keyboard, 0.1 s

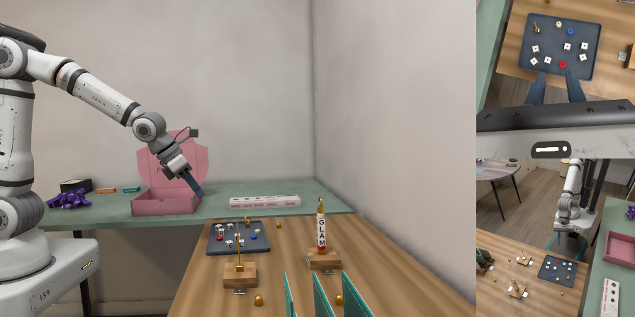R -122 179 783, 50 85 15, 28 0 -96, 31. Camera 329, -1 11 99, 100 6 0

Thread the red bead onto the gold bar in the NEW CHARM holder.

> d5 f9 s1
